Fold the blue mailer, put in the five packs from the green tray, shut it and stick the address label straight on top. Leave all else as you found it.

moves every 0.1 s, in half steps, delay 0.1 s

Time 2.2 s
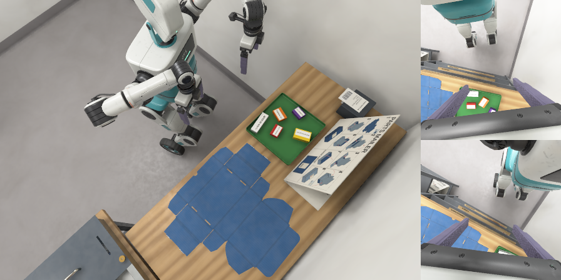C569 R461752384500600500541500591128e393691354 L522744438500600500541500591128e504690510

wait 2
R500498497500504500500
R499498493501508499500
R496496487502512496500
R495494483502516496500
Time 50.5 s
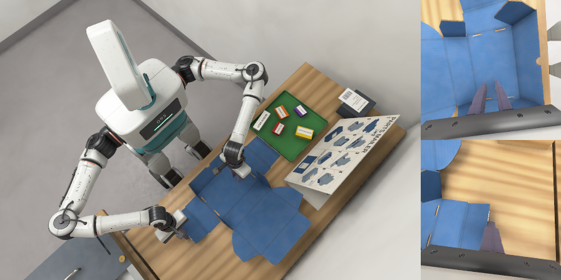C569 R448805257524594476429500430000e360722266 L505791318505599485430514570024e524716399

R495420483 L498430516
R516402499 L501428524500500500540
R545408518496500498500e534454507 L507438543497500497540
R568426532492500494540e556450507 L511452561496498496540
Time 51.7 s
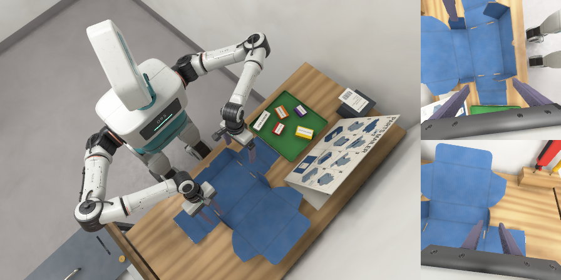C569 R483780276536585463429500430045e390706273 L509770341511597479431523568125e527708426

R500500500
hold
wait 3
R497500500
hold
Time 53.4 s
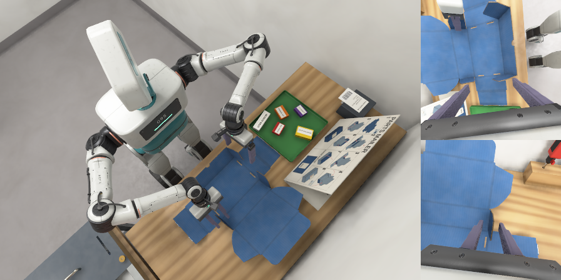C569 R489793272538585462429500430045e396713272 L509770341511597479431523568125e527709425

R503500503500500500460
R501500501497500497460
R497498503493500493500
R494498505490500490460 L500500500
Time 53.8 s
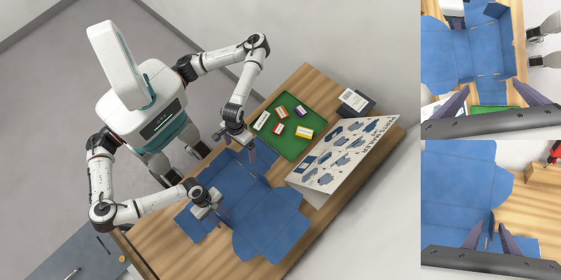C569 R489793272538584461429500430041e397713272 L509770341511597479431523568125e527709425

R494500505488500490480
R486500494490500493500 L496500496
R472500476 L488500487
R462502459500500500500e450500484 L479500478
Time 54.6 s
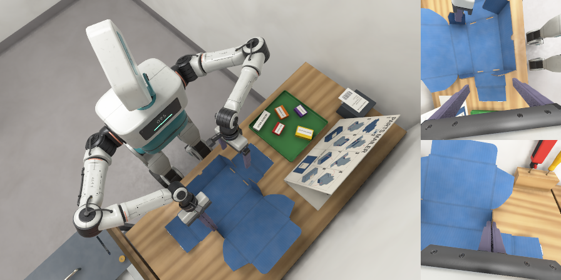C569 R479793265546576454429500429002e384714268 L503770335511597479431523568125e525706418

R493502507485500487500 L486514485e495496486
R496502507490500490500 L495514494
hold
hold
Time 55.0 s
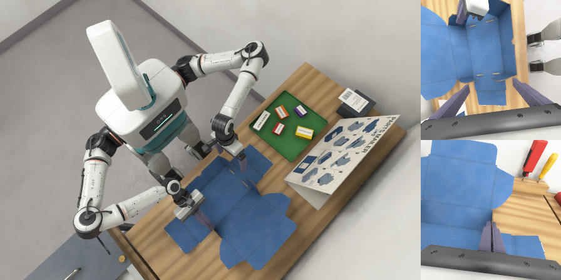C569 R477793266554564445429500430002e382718267 L500772332512597479430523568125e524706414

L500500500
hold
L499518499
L499550496500502500500
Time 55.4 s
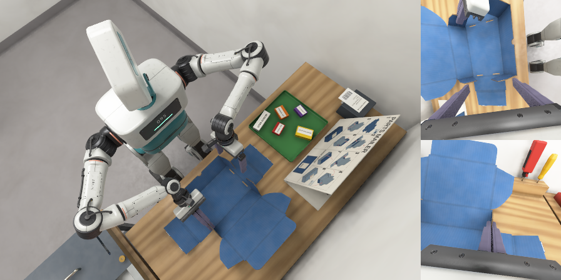C569 R477793266554564445429500430002e382718267 L500772332511597479431523568125e524706414

L506558486
L521536475
L529512470
L532502467
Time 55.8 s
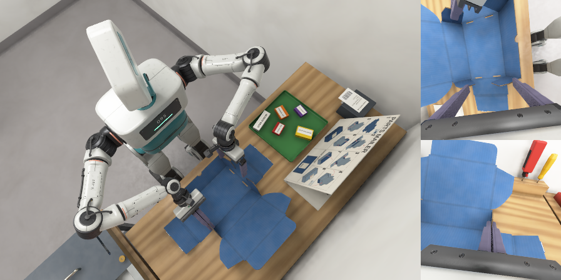C569 R477793266554564445429500430002e382718267 L502782329511597479431523569125e526710411

L534504469
L531508471
L526512473501500501500
L525518474507500507500
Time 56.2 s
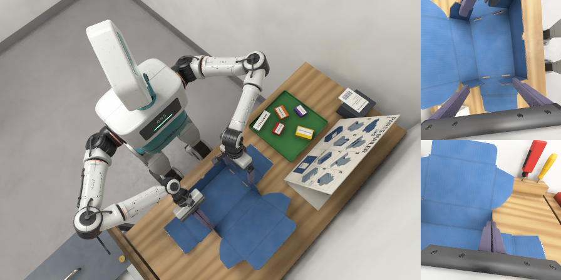C569 R477793266554564445429500430002e382718267 L508782322511597480431522569125e525712407

L519518479507500507500
hold
hold
hold
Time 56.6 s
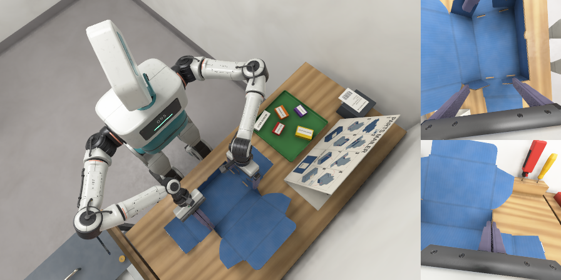C569 R477793266554564445429500430002e383718267 L512785318506599485430515570125e525715402

L504510499504502504500
R501502501501500501524 L504518499508502509500
L503514500505500506500
hold
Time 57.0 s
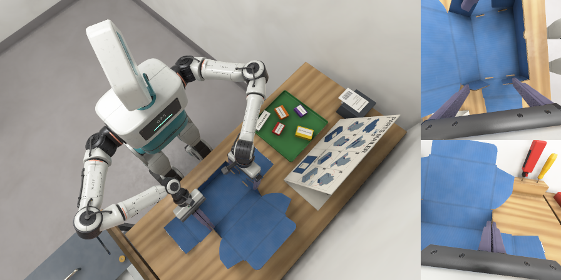C569 R477793266554564445429500430002e383718267 L512786318502599488430510571125e525717400

hold
L499510501
Le497494497
R499496501 L497510503503502503500
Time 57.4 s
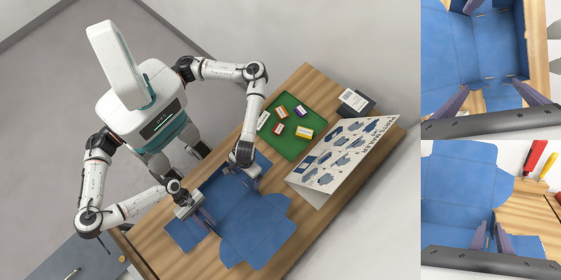C569 R477793266554565446429500430026e383718267 L513786318502599488430510571125e525717400

R480476516e484480504 L490506510505502506500
R457456530504498502500e456466506 L482504519510502507500
R429454512517498503500 L477504525511502509500
R410462486532496508500 L477506525511500509482
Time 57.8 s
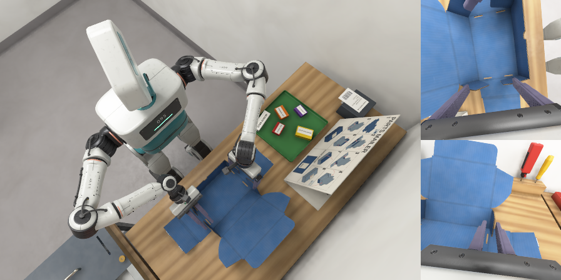C569 R472788270554565447429501429026e378714268 L511785319500600490431507572125e524715400

R405476463545494510500 L482512516
R408488449551494510474e348564522 L490518507503500503460
R411494441551494510500e386568525 L494522503500500500460
R413504439548494510500e424548524 L497526503499500499460
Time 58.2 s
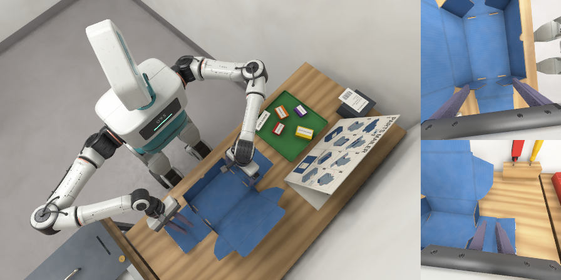C569 R452782263551581471431518430026e344720271 L508785322496600494430502572125e524715400

R433534440537494507500 L498532504
R455568441523496504500 L498536504
R476580448 L497540506503500500500
R488570461 L496538507507502504460
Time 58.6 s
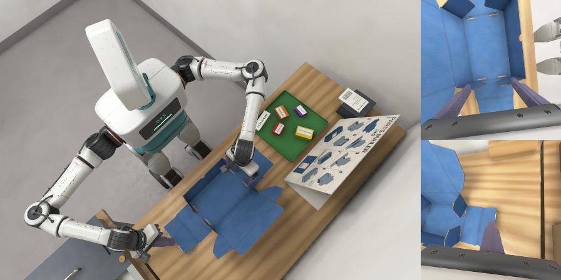C569 R437789250548588497433534434000e333729274 L508785322497600493430503572107e524716400

R496540479 L498532504505500506460
R502514493 L501522501503500503475
R501500499
hold
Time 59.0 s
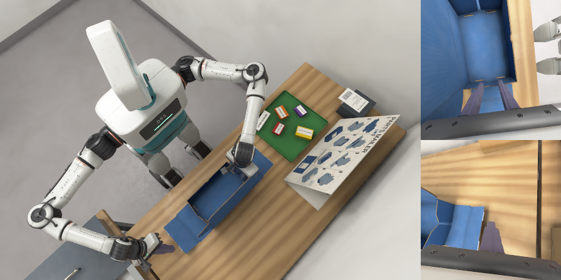C569 R435799245547588498433534434000e333731274 L507789323494600496431499572042e525717399

hold
R501500499501500501500
R503506500 L500510500500500500503
R501516501 L500512500
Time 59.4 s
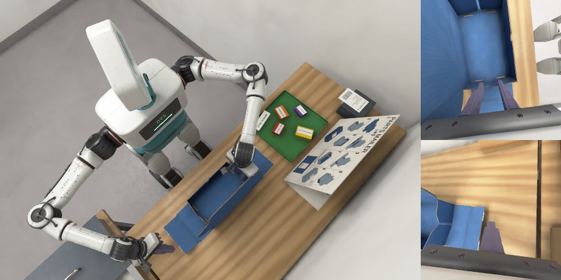C569 R435798245547588498433534434000e334731273 L507789323494600496431499572042e525717399

R500522500 L497512497
R500522500 L495514494
R501516499 L490516493
L489516491
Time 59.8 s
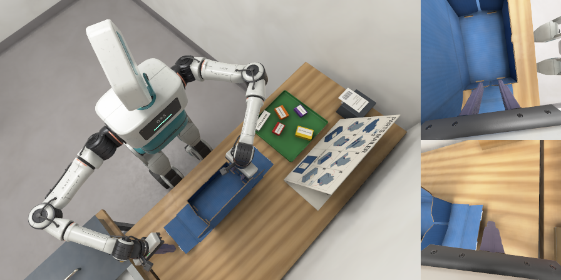C569 R435803245547588498433534434000e334732273 L506789322495600496431500572044e524717399

R501502499 L490516493
hold
hold
hold
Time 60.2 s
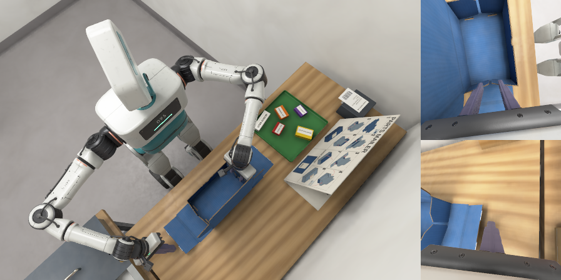C569 R435803245547588498433534434000e334732273 L505789320495600496431500572044e524717397

R507500504
R512500510
R518502513
R518500516
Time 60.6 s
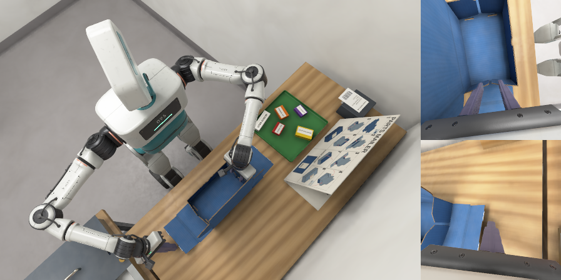C569 R437803247547588498433534434000e335732273 L505789320495600495431500572044e524717397

R518484516
R519468515
R523466519
R526472522
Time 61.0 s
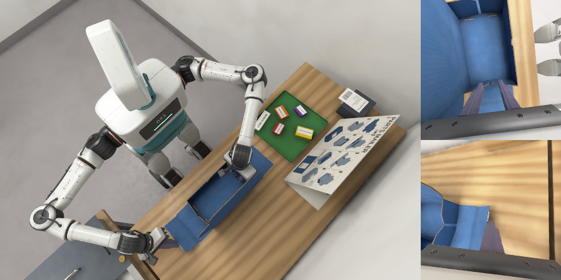C569 R441798250547588498433534434000e337730272 L505789320495600495431500572044e524717397

R527480526
R530486529500500500500
R534494531494500505500
R534506531488500511500
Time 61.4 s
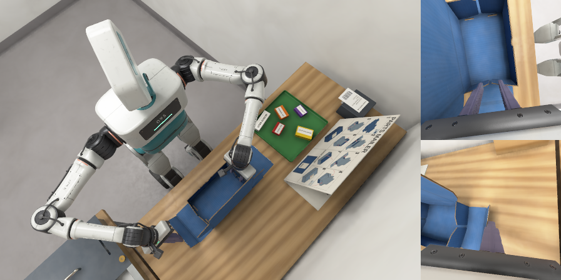C569 R446794256546589497432533434000e341727271 L505789320495600495431500572044e524717397

R522524521482500519500
R508540506478500526500
R497550497476500528500
R493552493478500523500
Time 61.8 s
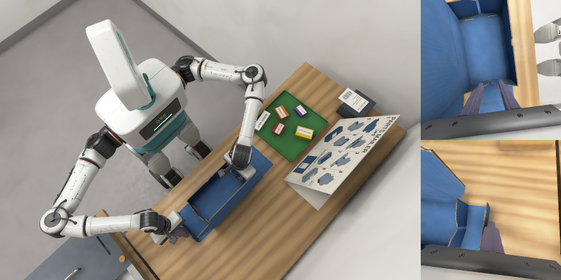C569 R450799259532593483429512431000e353721267 L505789320495600495431500572044e524717397

R495534494487500512500
R497518497496500504500
hold
R501504499
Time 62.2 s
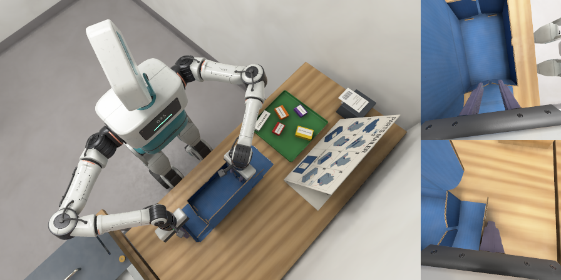C569 R449805258524594475428500430000e361720266 L505789320495600495431500572044e524717397

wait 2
R506504503
R510504507
R510504507
R507502504
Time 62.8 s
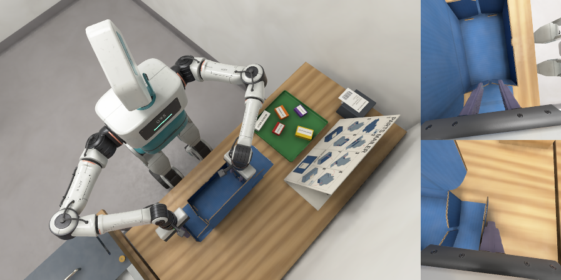C569 R450805259524594475428500431000e362720266 L505789320495600496431500572044e524717397

R506496503
R506488503
R506478503499500496500
R507472504497500491500
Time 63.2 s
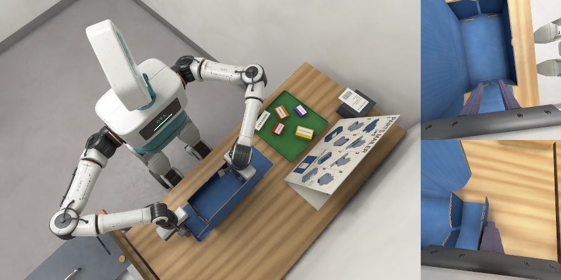C569 R450803260524594475428500431000e363720266 L505789320495600496431499572045e524717397

R510466507498500483500
R512462510499500476520e456500509
R512462510498502469500
R512462513497504462540
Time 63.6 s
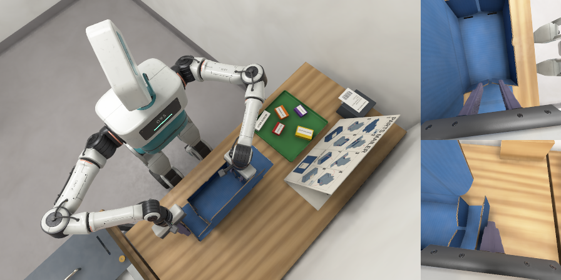C569 R452796261538589473428509431000e356720267 L505788321495600496431499572047e524717397

R514462515499504458534
R514466515499506458515
R518466516503510456500
R523466519510510455500
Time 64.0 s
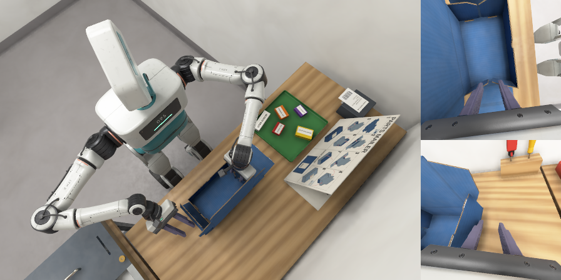C569 R454787264562572469431531434044e341727271 L505789320495600496431500572044e524717397

R535470517513508458500
R549476511512508464504
R565494511509506475500
R573510511506504486500e575492468
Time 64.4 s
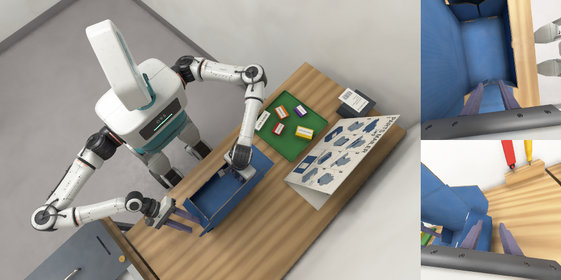C569 R463781267579554470440555442048e336733272 L505789320495600495431500572044e524717397

R566518509500502497500e583488472
R552522506493500507500e579488478
R532526505481500521500e581478484
R517528506468500533500e591466489
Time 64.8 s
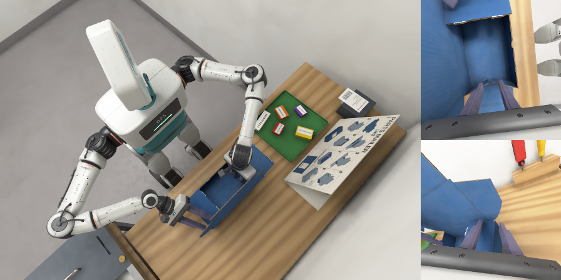C569 R476785269578553468439553441048e353730266 L505789320495600495431500572044e524717397

R507534504462500538500e601464496
R503542503462500541491e607468503
R499544499463502543500e610472512
R493542493462502541481e606478519
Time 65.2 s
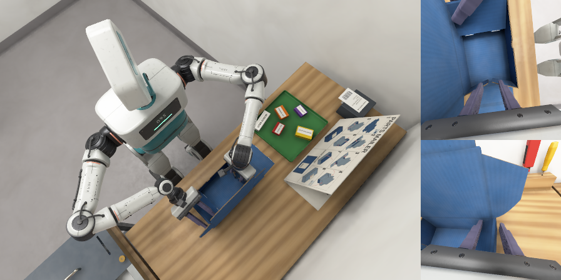C569 R478792271562561452430517431048e374723265 L505789320495600495431500572044e524717397

R488530487468500536500
R484516482478500526472
R485506481488502514500
R489504486494502505489
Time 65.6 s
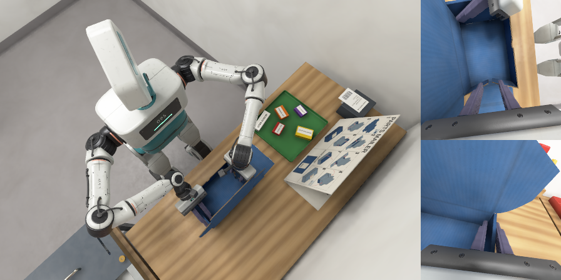C569 R476796269549562439430486430021e391720268 L505789320495600495431500572044e524717397

R491504487
R493504490498504504494
R496504490498504504500
hold
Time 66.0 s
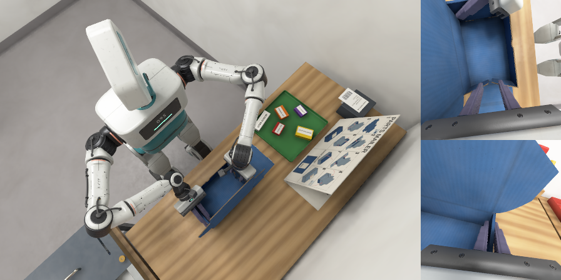C569 R475796268549562439430487430013e390720268 L505789320495600495431500572044e524717397

hold
hold
R497512491497504506508
R499520493
R499530493
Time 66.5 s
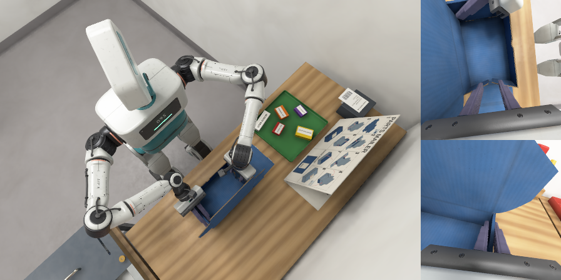C569 R475796268550562439430487430013e389720268 L505789320495600495431500572044e524717397

R499538493
R497540494498502507506
R496542496498504507500e527512505
R496542496497504506505
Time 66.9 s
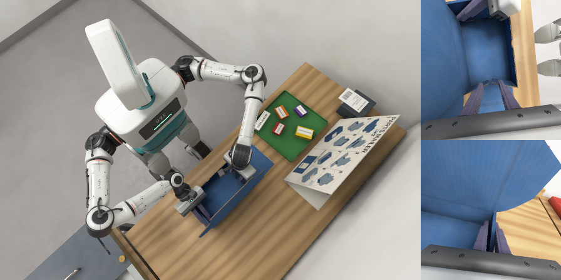C569 R475798268550561439430487430015e391721268 L505789320495600495431500572044e524717397

R497542494497504506510
R497540494496504504507
hold
hold
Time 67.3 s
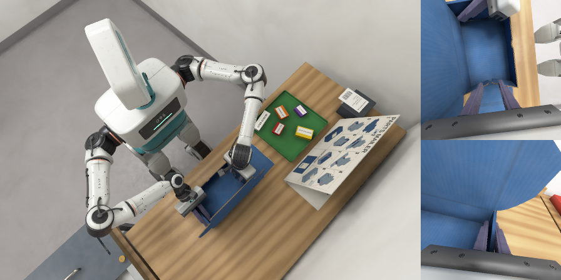C569 R475799268548564440430487430023e391721268 L505789320495600495431500572044e524717397

R502526493
R502526490
R502528490487504495490
hold
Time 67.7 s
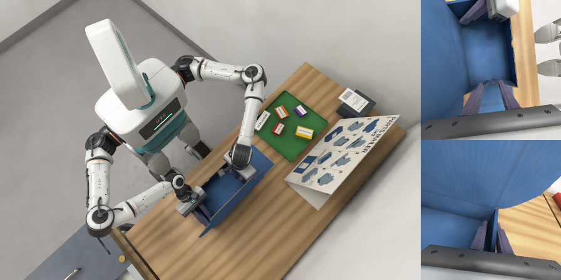C569 R475801269547567442431486429022e391720268 L505789320495600495431500572044e524717397

R502528490
hold
R502528490486504494493
R502528490485504495504
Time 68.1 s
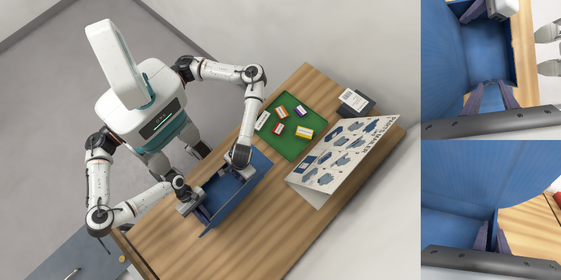C569 R475801269546567442430487430015e391721268 L505789320495600495431500572044e524717397

hold
hold
hold
hold
